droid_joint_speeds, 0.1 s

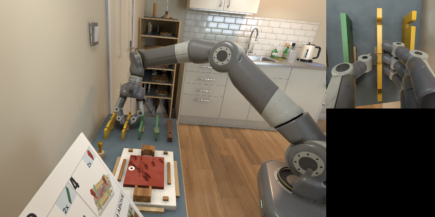R joints 26 50 13 58 -17 94 -65, 732 -132 54, 2 37 -93, 95 28 13, 7, tips 0 -19 176, 30 11 179, 0 12 179, -30 13 178. Torso joints 562. Base. Camera 327 604 488, 28 -87 -40, -94 -34 8

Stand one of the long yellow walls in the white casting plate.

[0.00, -0.01, 0.00, 0.01, 0.00, 0.00, 0.00, 1.00, 0.000, 0.072, -0.035, 0.000, -0.037, -0.010, 0.000, -0.033, -0.011, 0.000, -0.036, -0.014, 0.000, 0.000, 0.000, 0.00]
